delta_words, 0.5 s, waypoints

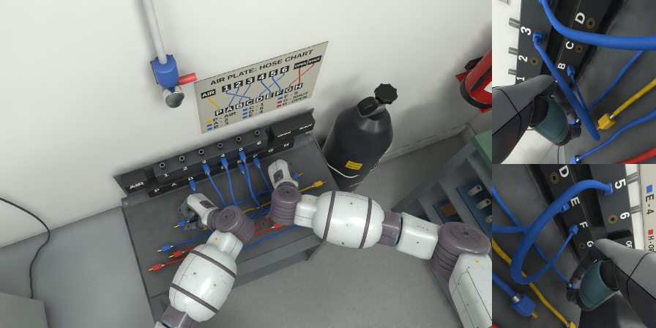R 184 1257 503, 51 81 28, -41 -5 91, 2, tips 21 42 153, 25 72 155, 9 56 78. L -161 1256 348, -55 81 -23, 45 5 -89, 1, tips 21 -43 153, 24 -73 154, 9 -56 78. Base. Camera 2059, 2 92 40, 100 -2 0

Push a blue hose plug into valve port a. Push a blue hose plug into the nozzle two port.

R right 35 up 16 near 93 tipaway 0 close 1t505528489i505472488m500500500 L right 31 up 15 near 79 tipaway 0 close 1t506474490i505525490m500501500
